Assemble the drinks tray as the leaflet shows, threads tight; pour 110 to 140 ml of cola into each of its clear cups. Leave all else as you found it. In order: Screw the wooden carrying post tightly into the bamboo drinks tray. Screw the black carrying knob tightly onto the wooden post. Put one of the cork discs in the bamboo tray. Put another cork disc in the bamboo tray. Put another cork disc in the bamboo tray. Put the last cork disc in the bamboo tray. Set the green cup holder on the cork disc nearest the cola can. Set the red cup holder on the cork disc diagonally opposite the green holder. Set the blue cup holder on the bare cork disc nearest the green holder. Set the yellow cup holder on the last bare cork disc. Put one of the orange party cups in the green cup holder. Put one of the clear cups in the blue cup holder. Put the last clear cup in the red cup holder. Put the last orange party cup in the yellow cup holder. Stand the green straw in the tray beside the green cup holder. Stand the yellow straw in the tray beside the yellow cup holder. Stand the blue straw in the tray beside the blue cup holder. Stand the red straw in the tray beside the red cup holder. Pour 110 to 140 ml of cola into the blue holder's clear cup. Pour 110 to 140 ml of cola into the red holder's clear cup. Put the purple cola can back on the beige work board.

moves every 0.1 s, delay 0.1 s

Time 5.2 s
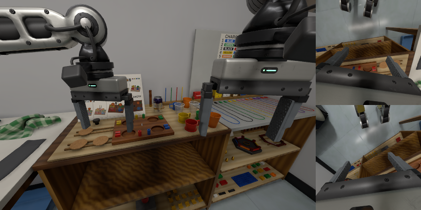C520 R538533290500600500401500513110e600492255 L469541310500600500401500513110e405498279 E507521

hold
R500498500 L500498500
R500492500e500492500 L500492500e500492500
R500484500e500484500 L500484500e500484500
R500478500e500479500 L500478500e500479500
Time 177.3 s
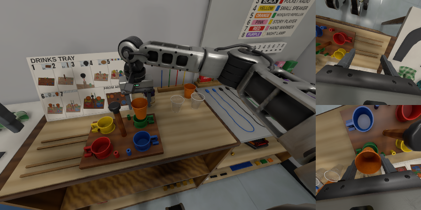C540 R482578333500600500402500481064e552529315 L412552284500600500402500478074e374518226 E487541

hold
hold
hold
hold
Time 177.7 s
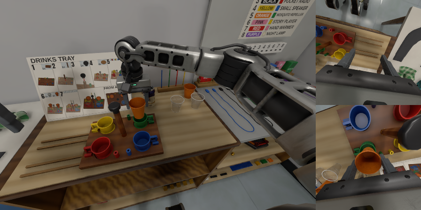C540 R481577334500600500402500481064e550529315 L411552284500600500402500478074e374518226 E487541

R500506500
R500513500
R500519500
R500522501
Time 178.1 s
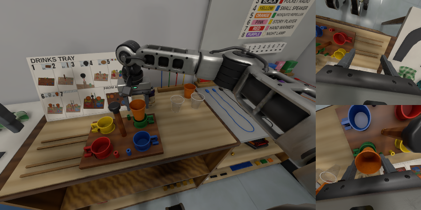C540 R481581334500600500402500481064e550530315 L411552284500600500402500478074e374518226 E487541

R501520501
R500516500
R500512500
R500508500
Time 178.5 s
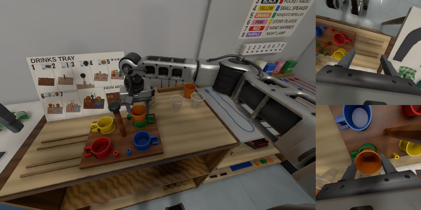C540 R481589334500600500402500481064e550534315 L411552284500600500402500478074e374518226 E487541

R500504500
hold
hold
R500500500500500500514
hold
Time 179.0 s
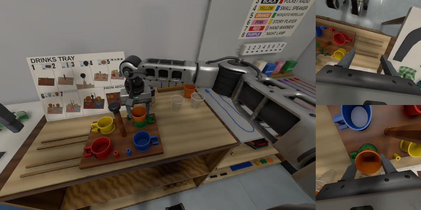C540 R481591334500600500402500481064e550535314 L411552284500600500402500478074e374518226 E487541

hold
hold
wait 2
R500493500
R500485500500500500504
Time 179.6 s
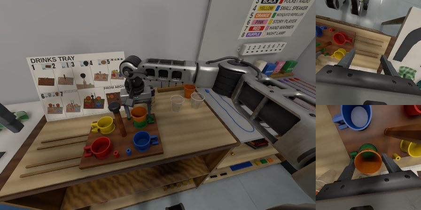C540 R481591334500600500402500481078e550535314 L411552284500600500402500478074e374518226 E487541

R502476501500501500500
R506471502500502500500
R516476507500503500500
R526487512500505500500
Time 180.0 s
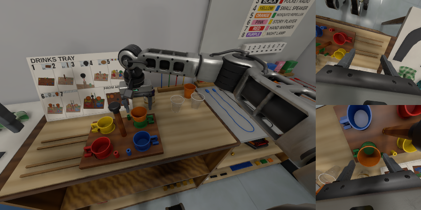C540 R482581334500600500402500483082e551531315 L411552284500600500402500478074e374518226 E487541

R537497517500507500500
R545503520500509500500
R548506522500510500500
R549507522499511500500
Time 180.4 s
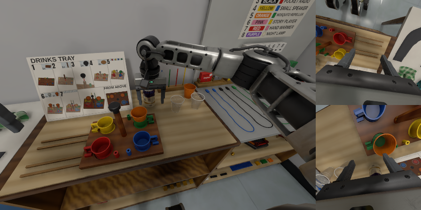C540 R497579341500600501400500493082e564530314 L411552284500600500402500478074e374518226 E487541

R549507522499511500500
R549506522500512500500
R549506522501512499500
R549506522500511499500
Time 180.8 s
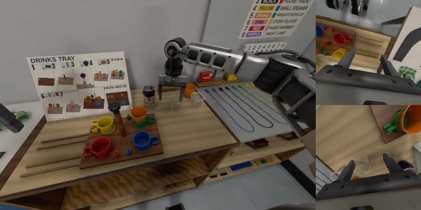C540 R519581351499600500401499510082e579532311 L411552284500600500402500478074e374518226 E487541

R549506522500510500500
R548506522500510500500
R545505520500508500500
R539505518500506500500
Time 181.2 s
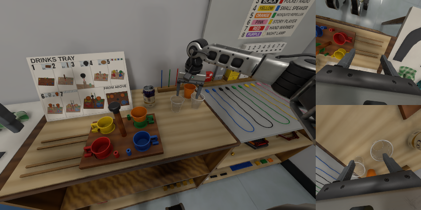C540 R540584361500600500403500526082e588533307 L411552284500600500402500478074e374518226 E487541

R529503514500504500500
R518502508500503499500
R508501504
hold
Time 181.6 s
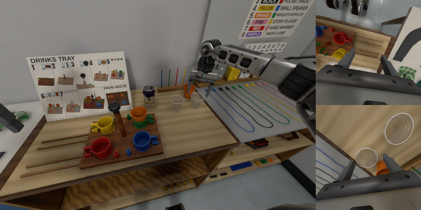C540 R554586366499600500405500533082e591533305 L411552284500600500402500478074e374518226 E487541

hold
hold
hold
R500504500
R501509499
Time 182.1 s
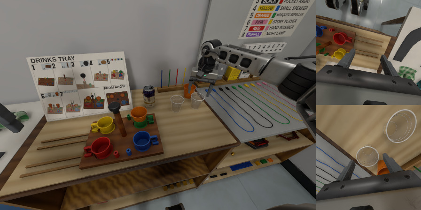C540 R554586367500600500406500533082e591533305 L411552284500600500402500478074e374518226 E487541

R502516499
R502519500
R501516500
R500511500
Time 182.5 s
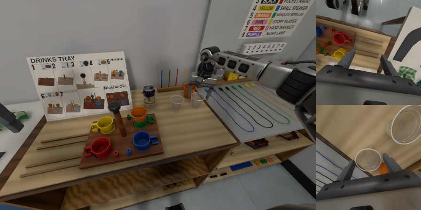C540 R555593367500600500406500533082e592536305 L411552284500600500402500478074e374518226 E487541

R499505500
hold
R500500500
R500500500501500500497
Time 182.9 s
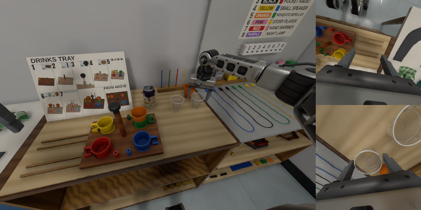C540 R555595367500600500406500533082e591537305 L411552284500600500402500478074e374518226 E487541

hold
R500500500500500500497
hold
R500500500500500500497
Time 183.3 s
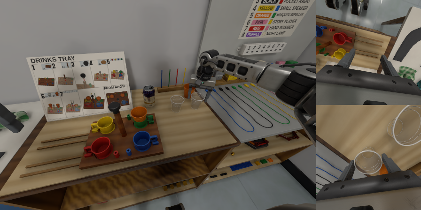C540 R555595367500600500406500533077e592537305 L411552284500600500402500478074e374518226 E487541

hold
R500500500500500500497
hold
R500500500500500500497
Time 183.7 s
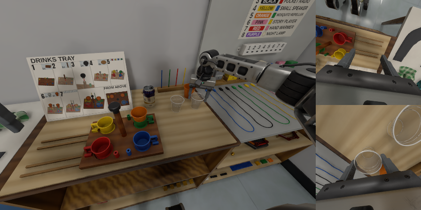C540 R555595367500600500406500533071e592537305 L411552284500600500402500478074e374518226 E487541

hold
R500500500500500500497
hold
hold
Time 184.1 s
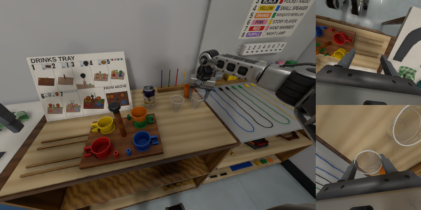C540 R555595367500600500406500533065e592537305 L411552284500600500402500478074e374518226 E487541

R500500500500500500497
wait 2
R500493500500499500500
R500484499500498500500
R497471497500496500500
R492462493500493500500
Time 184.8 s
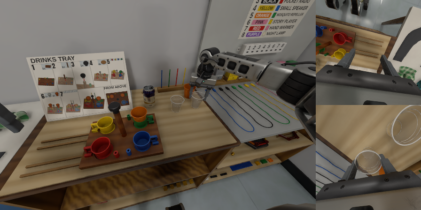C540 R555592366500600501405500532063e592536305 L411552284500600500402500478074e374518226 E487541

R483460486500489500500e501481500 Le500500500
R474465478499487500500
R466477470499485500500
R461488466500484500500
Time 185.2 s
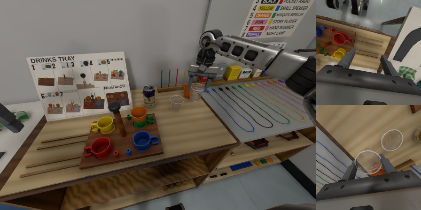C540 R548575361500600500401500517063e592529305 L411552284500600500402500478074e374518226 E487541

R459496464500483500500
R458499464499481501500
R458500464499481501500
R458500463500481500500
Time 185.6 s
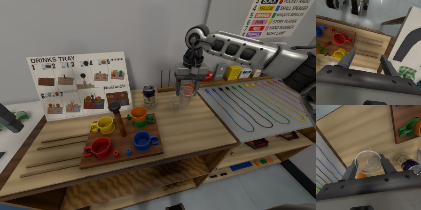C540 R530572345500600500400500490063e590528306 L411552284500600500402500478074e374518226 E487541

R458501463500481500500
R458501464499481500500
R458500464499482500500e471495510
R459500464499483500500 Le500497498
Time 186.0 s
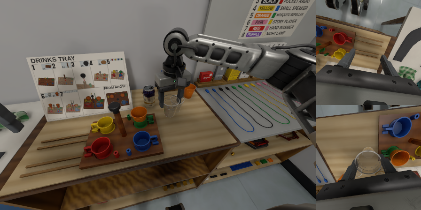C540 R511572329500600500407500462063e580528310 L411552284500600500402500478074e374518226 E487541

R459500464500485501500
R461501465500487501500
R467504471500489500500
R474508478500492500500
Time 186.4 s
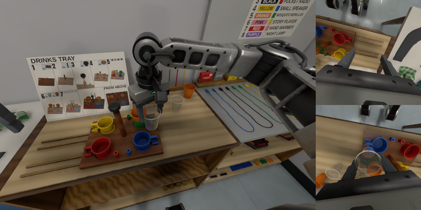C540 R493573313500600500419500442063e565526314 L411553284500600500402500478074e374518226 E487541

R485512488499495500500
R494513495499497501500
R499509499 L500500500
hold
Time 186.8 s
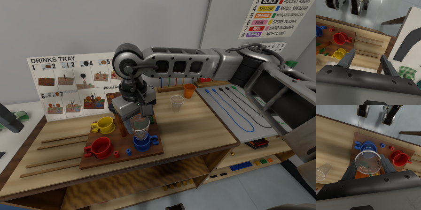C540 R486577307500600500424500435063e558529315 L411553284500600500402500478074e374518226 E487541

hold
hold
hold
R500506500501500500500
R500513499
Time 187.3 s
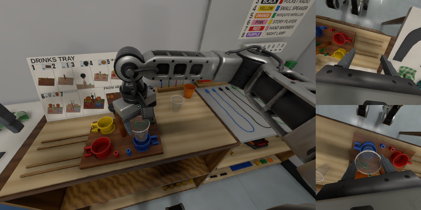C540 R486578307499600499424499434063e558529315 L411553284500600500402500478074e374518226 E487541

R501519499
R501521500
R500520500
R500516500
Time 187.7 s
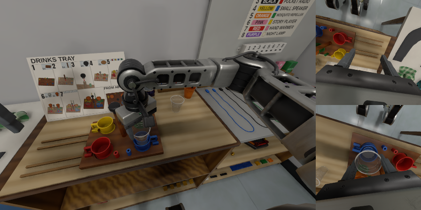C540 R486585307499600500425500434063e558533315 L411553284500600500402500478074e374518226 E487541

R500512500
R500508500
hold
R500501500
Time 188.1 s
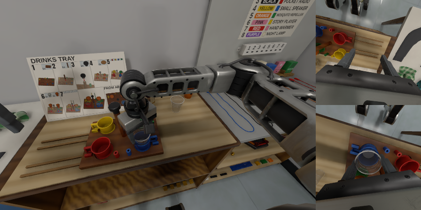C540 R486591307499600500425500434063e558536314 L411553284500600500402500478074e374518226 E487541

hold
hold
R500500500500500500515
hold
hold
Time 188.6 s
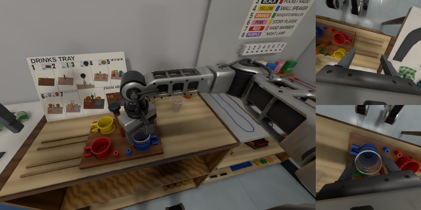C540 R486591307499600500425500434078e558536314 L411553284500600500402500478074e374518226 E487541

hold
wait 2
R500493500
R500485500500500500504
R502476501500502500500
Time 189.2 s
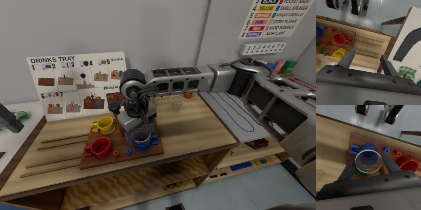C540 R486589307499600500425500434079e558535314 L411553284500600500402500478074e374518226 E487541

R504472505500504500500
R510477513500506500500
R516487522500508500500
R524497532500512500500
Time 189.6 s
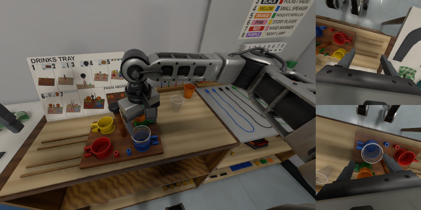C540 R489579311499600501420500440082e561530315 L411553284500600500402500478074e374518226 E487541

R529504539500516500500
R531507542500519499500
R532507543500520499500
R532507543500520500500
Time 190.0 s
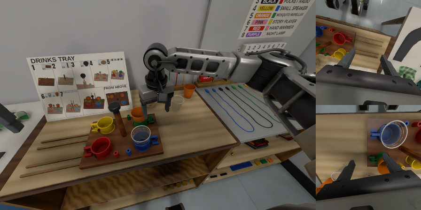C540 R502580328500600500408500462082e571531313 L411553284500600500402500478074e374518226 E487541

R532507542500520500500
R532507542500520500500
R531507542500518500500
R529506539501515500500
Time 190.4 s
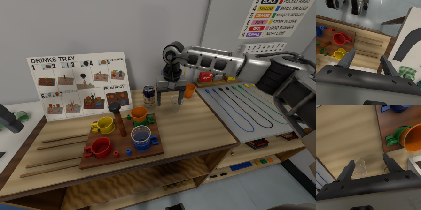C540 R516584346500600500400500491082e578532311 L411553284500600500402500478074e374518226 E487541

R526505534501511500500
R518504524500507500500
R510502515500504500500
R504501507
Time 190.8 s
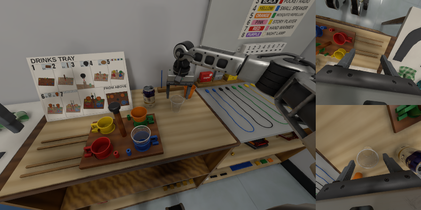C540 R526586359499600499400499506082e579533311 L411553284500600500402500478074e374518226 E487541

hold
hold
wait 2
R500504500
R500509500
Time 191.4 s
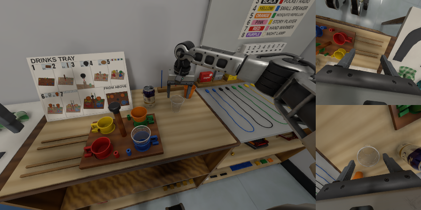C540 R527586360500600500400500507082e579533311 L411553284500600500402500478074e374518226 E487541

R501515500
R500519500
R500517500
R500511500
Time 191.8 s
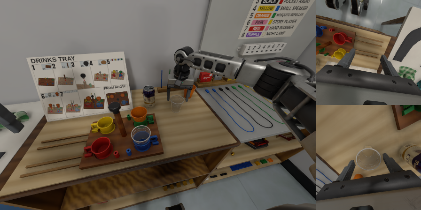C540 R527592360500600500400500507082e579536311 L411553284500600500402500478074e374518226 E487541

R500505500
hold
hold
R500500500500500500497
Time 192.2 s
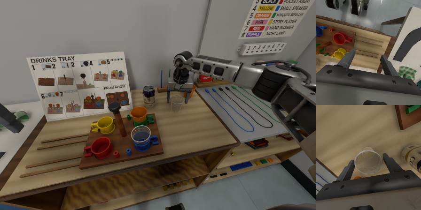C540 R527595360500600500400500507082e579537310 L411553284500600500402500478074e374518226 E487541

R500500500500500500496
hold
R500500500500500500497
hold
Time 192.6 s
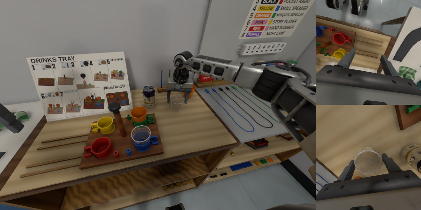C540 R527595360500600500400500507078e579537310 L411553284500600500402500478074e374518226 E487541

R500500500500500500497
hold
R500500500500500500497
hold
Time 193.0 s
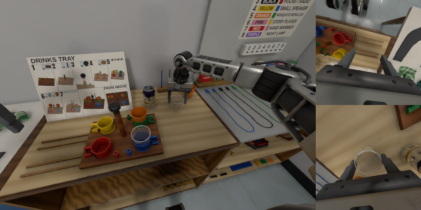C540 R527595360500600500400500507072e579537310 L411553284500600500402500478074e374518226 E487541

R500500500500500500497
hold
R500500500500500500497
hold
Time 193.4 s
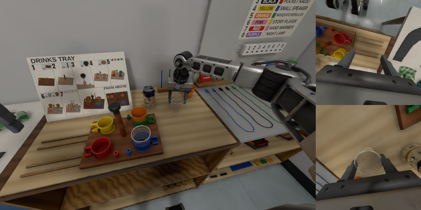C540 R527595360500600500400500507066e579537310 L411553284500600500402500478074e374518226 E487541

hold
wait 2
R500492500
R500483500500500500497
R500469498500498500496
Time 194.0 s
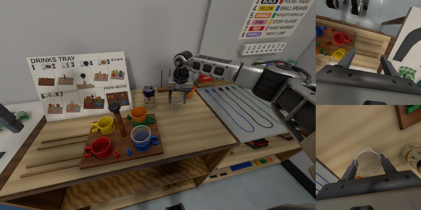C540 R527594360500600500400500507064e579537310 L411553284500600500402500478074e374518226 E487541

R499459494500496500509
R497454484500494500497
R496456473500493500496
R495466461500492499509e515483493
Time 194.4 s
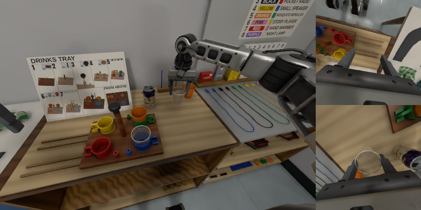C540 R526577357499600500400499501063e581530310 L411553284500600500402500478074e374518226 E487541

R494479451499492499497
R493491445499492500500
R492497444499491500509
R491500444499490500500
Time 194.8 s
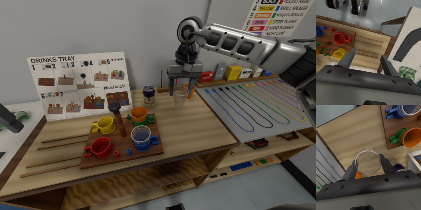C540 R523567337500600501401500489062e588525307 L411553284500600500402500478074e374518226 E487541

R488501444499489500500
R482501446499489500500
R474501450499490500500e480493509
R464501456499490500500
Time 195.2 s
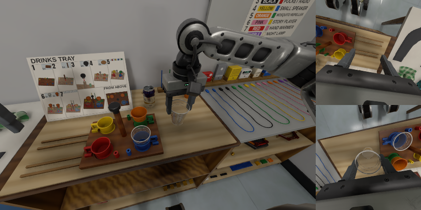C540 R518566313500600501404500473063e588525306 L411553284500600500402500478074e374518226 E487541

R456501464499489500500
R450500475499489501500
R446500485499490501500
R444501494500490501500
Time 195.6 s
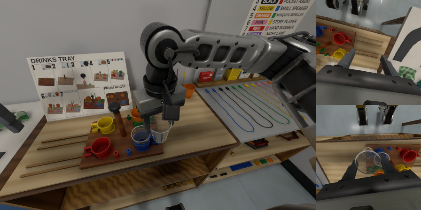C540 R500566298500600500409500458063e569522313 L411553284500600500402500478074e374518226 E487541

R444501501500490501500
R444500504500491501500
R443500506500491500500
R444502506501492500500
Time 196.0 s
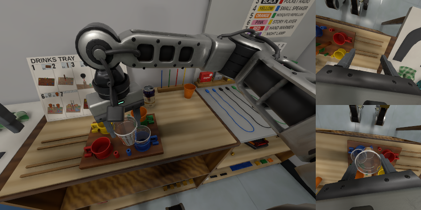C540 R475567297500600500416500446063e545521313 L411553284500600500402500478074e374518226 E487541

R448506506501493501500
R459515505501495501500
R472524504500496501500
R485524503500497501500
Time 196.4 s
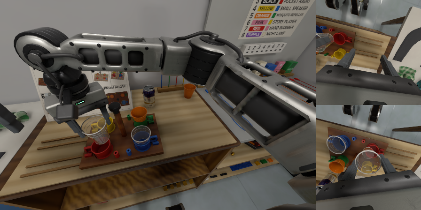C540 R454570299501600500422501437063e524522308 L411553284500600500402500478074e374518226 E487541

R494519503500498501500
R499510502
hold
R500500500
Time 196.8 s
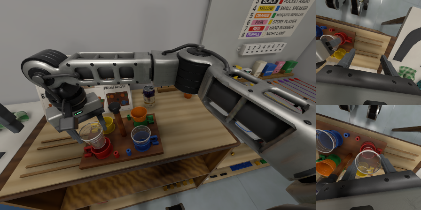C540 R449578300500600500424500435063e521526307 L411553284500600500402500478074e374518226 E487541

hold
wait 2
R500506500
R500513500
R500519500499500500500
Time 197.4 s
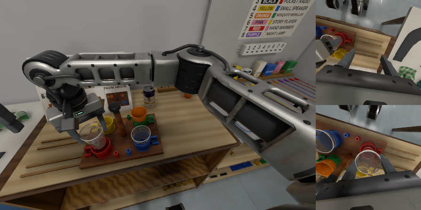C540 R449579300500600500424500435063e521527307 L411553284500600500402500478074e374518226 E487541

R500522500
R500520500
R500516500
R500512500
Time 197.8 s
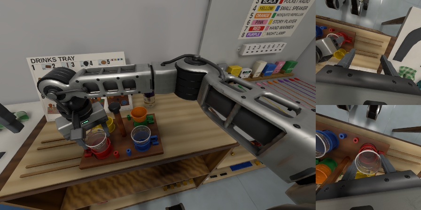C540 R449587300500600499424499435063e521532307 L411553284500600500402500478074e374518226 E487541

R500508500
R500504500
hold
hold
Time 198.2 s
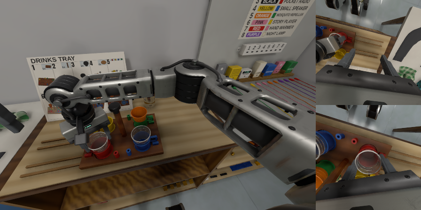C540 R449591300500600499424499435063e521533307 L411553284500600500402500478074e374518226 E487541

R500500500500500500515
hold
hold
hold
